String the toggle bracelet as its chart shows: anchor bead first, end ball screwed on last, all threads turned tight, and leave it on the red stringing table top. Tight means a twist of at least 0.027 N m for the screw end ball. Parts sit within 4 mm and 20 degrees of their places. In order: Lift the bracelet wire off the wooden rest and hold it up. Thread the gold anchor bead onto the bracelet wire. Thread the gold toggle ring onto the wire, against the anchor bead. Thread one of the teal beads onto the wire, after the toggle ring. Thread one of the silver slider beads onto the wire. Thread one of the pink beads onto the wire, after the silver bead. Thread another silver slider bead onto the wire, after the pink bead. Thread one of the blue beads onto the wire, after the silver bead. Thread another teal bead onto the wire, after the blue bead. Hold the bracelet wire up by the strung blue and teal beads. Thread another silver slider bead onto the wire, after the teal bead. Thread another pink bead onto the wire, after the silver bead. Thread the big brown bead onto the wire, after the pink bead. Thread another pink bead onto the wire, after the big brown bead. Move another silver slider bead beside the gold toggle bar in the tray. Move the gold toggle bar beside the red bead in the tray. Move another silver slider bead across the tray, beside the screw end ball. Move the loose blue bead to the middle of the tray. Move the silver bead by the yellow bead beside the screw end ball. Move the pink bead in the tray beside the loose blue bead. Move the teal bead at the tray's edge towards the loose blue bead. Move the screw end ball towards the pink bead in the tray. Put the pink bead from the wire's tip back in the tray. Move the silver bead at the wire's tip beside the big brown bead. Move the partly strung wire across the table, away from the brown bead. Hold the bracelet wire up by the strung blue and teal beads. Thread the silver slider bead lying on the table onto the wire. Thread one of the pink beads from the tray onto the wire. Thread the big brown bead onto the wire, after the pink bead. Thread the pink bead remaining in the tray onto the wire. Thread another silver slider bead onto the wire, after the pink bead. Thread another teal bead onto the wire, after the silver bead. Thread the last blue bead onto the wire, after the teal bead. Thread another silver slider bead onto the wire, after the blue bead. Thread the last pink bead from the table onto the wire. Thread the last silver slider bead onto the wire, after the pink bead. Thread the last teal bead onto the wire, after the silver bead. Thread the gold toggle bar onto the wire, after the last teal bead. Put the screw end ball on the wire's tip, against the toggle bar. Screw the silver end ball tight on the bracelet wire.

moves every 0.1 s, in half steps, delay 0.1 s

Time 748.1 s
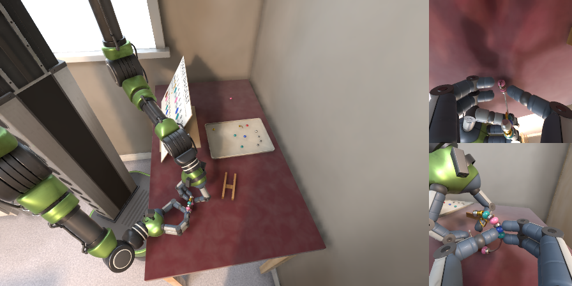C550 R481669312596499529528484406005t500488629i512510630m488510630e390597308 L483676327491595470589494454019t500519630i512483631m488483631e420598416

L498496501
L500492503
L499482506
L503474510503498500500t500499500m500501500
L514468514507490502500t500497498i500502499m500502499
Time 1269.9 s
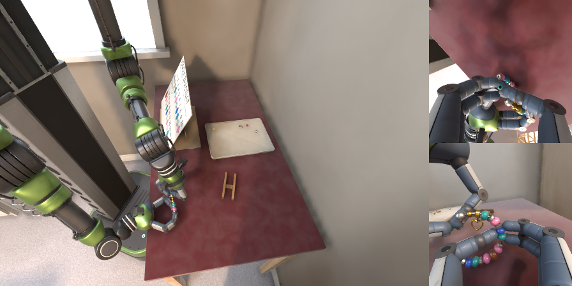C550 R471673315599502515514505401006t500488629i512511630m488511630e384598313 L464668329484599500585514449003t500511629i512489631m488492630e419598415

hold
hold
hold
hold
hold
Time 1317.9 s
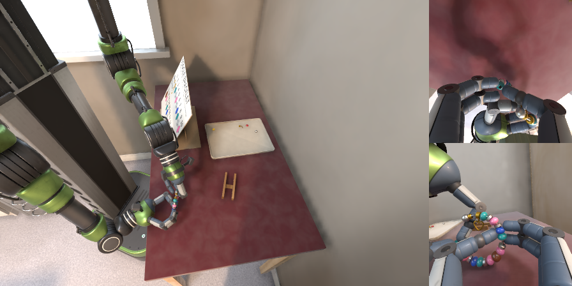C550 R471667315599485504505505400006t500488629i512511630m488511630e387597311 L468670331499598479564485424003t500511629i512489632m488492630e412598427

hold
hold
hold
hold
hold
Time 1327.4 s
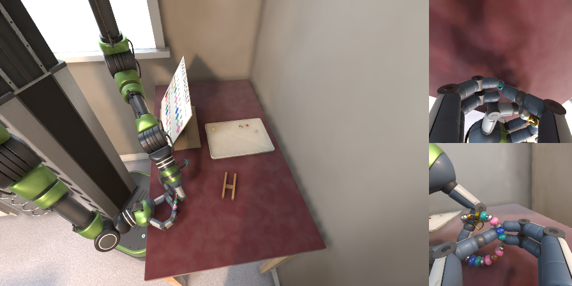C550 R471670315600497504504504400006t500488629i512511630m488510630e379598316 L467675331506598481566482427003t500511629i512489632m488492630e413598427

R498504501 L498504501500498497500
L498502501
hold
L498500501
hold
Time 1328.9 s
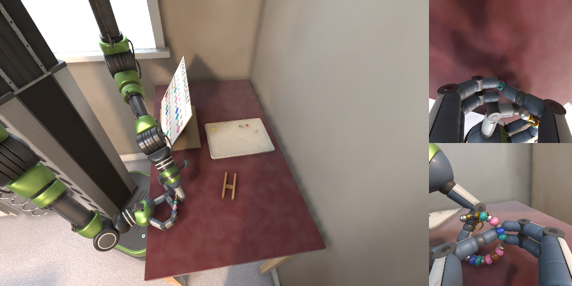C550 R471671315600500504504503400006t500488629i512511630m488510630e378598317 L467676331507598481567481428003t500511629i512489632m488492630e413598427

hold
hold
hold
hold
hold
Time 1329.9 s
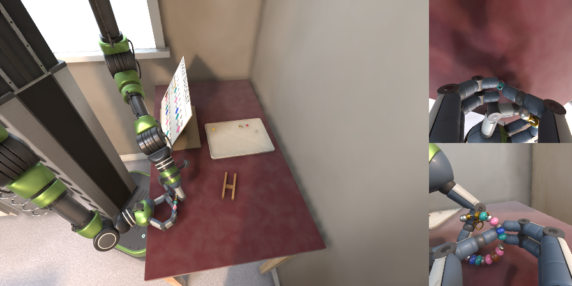C550 R471671315600500504504503400005t500488629i512512630m488510630e378598317 L467676331507598481567481428003t500511629i512489632m488492630e413598427

hold
hold
hold
hold
hold
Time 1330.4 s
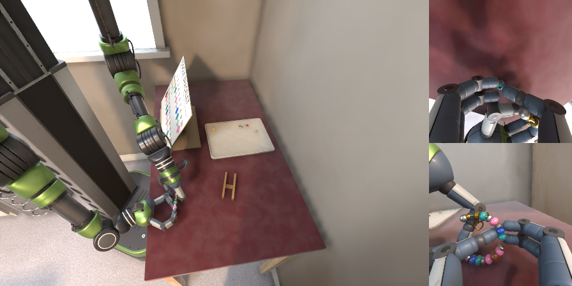C550 R471671315600500504504503400005t500488629i512512630m488510630e378598317 L467676331507598481567481428003t500511629i512489632m488492630e413598427

hold
hold
hold
hold
hold
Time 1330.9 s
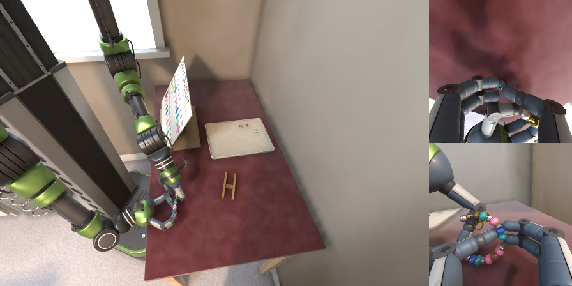C550 R471671315600500504504503400005t500488629i512512630m488510630e378598317 L467676331507598481567481428003t500511629i512489632m488492630e413598427

hold
hold
hold
hold
hold
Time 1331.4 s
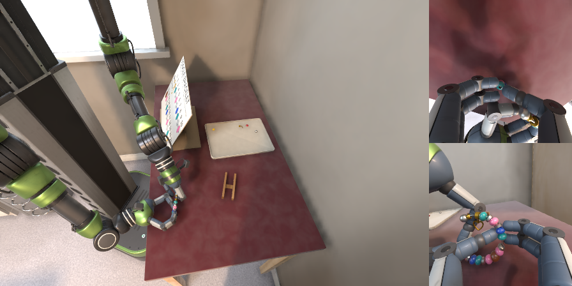C550 R471671315600500504504503400005t500488629i512512630m488510630e378598317 L467676331507598481567481428003t500511629i512489632m488492630e413598427

hold
hold
hold
hold
hold
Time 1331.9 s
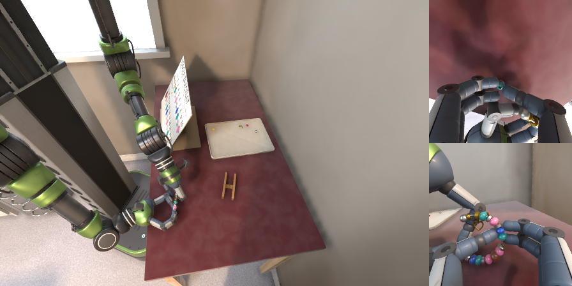C550 R471671315600500504504503400005t500488629i512512630m488510630e378598317 L467676331507598481567481428003t500511629i512489632m488492630e413598427

L498498501500500497500
R497500500 L497498500
L497498500502498496500
L496498498503498495500
R496500498 L496498498507498492500
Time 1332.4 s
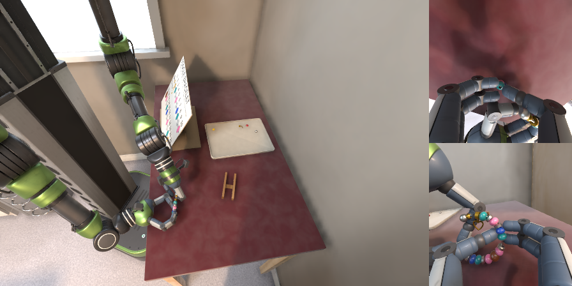C550 R471671315600500504504503400005t500488629i512512630m488510630e378598317 L467675331509598482567481428003t500511629i512489632m488492630e413598427

R496500498500500503500 L494498499508496491500
R496500498 L494498499508496491500
R496502498 L493498498508496491500
R495502497 L495498497510496490500
L495496497510496490500
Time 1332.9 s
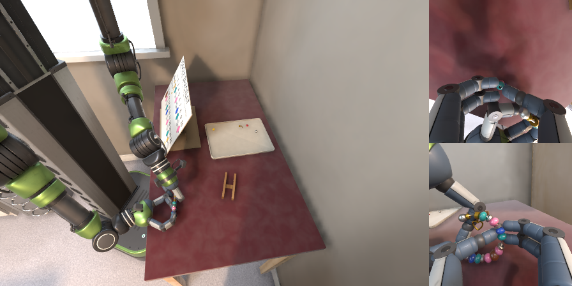C550 R471672314600501504504503400006t500488629i512512630m488510630e377598317 L466675331515598487567481429003t500511629i512489632m488492630e414598426

R495502497 L495498497510496490500
L493498498508496491500
L493498498508496491500
R497500500498500501500 L496498498507496492500
R497500500 L496498498506496495500
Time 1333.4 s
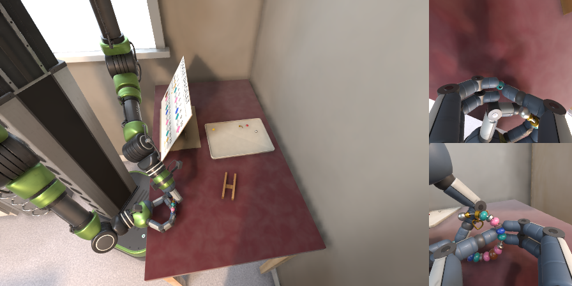C550 R470672313600501504504503400006t500488629i512512630m488510630e378598317 L466675330521598493568481429003t500511629i512489632m488492630e415598424

L497498500505498496500
R497500500 L497498500
hold
hold
hold
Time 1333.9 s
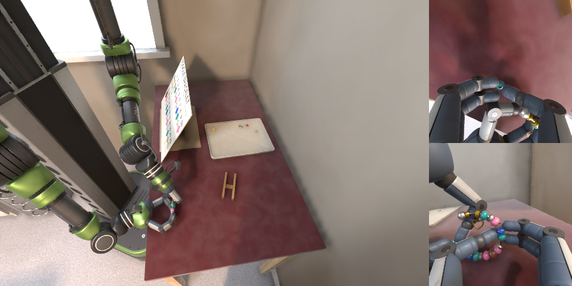C550 R470672313600502504504503400006t500488629i512512630m488510630e377598317 L465675330523597496568481430003t500511629i512489632m488492630e415598423

hold
hold
hold
hold
hold
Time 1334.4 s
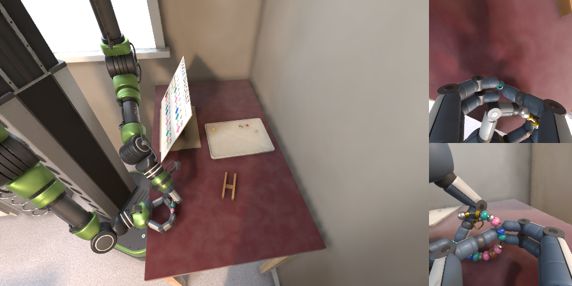C550 R470672313600502504504503400006t500488629i512512630m488510630e377598317 L465675330523597496568481430003t500511629i512489632m488492630e415598423

hold
hold
hold
hold
hold
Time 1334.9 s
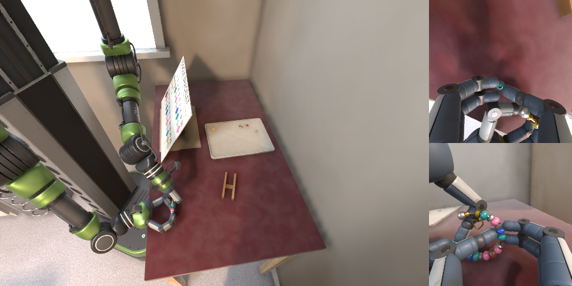C550 R470672313600502504504503400006t500488629i512512630m488510630e377598317 L465675330523597496568481430003t500511629i512489632m488492630e415598423

hold
hold
hold
hold
hold
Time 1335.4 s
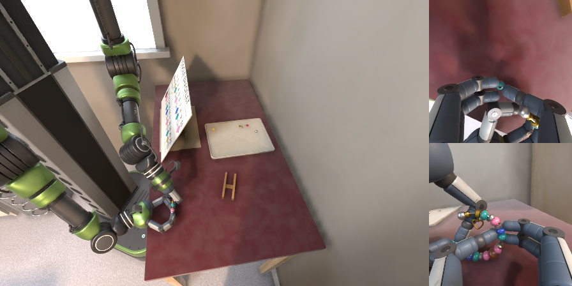C550 R470672313600502504504503400006t500488629i512512630m488510630e377598317 L465675330523597496568481430003t500511629i512489632m488492630e415598423

hold
hold
hold
hold
hold
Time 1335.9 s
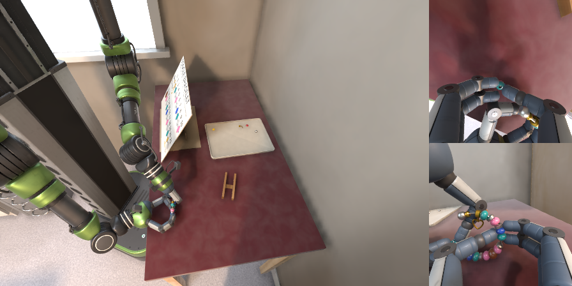C550 R470672313600502504504503400006t500488629i512512630m488510630e377598317 L465675330523597496568481430003t500511629i512489632m488492630e415598423

hold
hold
hold
hold
hold
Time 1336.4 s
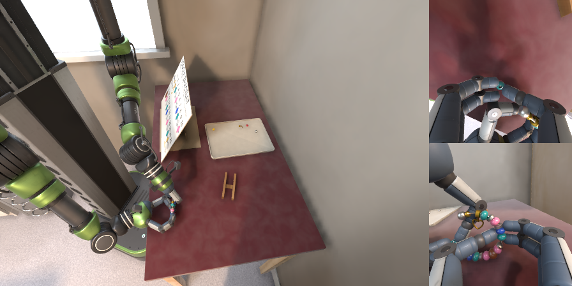C550 R470672313600502504504503400006t500488629i512512630m488510630e377598317 L465675330523597496568481430003t500511629i512489632m488492630e415598423

hold
hold
hold
hold
hold
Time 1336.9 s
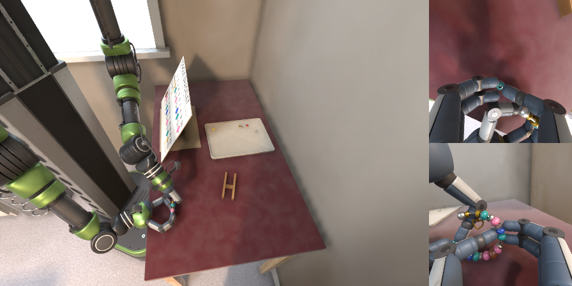C550 R470672313600502504504503400006t500488629i512512630m488510630e377598317 L465675330523597496568481430003t500511629i512489632m488492630e415598423

hold
hold
hold
hold
hold
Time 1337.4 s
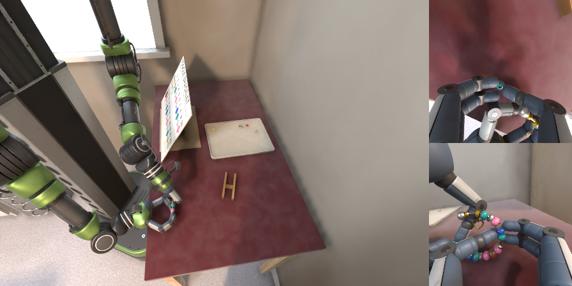C550 R470672313600502504504503400006t500488629i512512630m488510630e377598317 L465675330523597496568481430003t500511629i512489632m488492630e415598423

hold
L498498501497500500500
L498500501494500502500
L498502501489500506500
L498502501485500507500
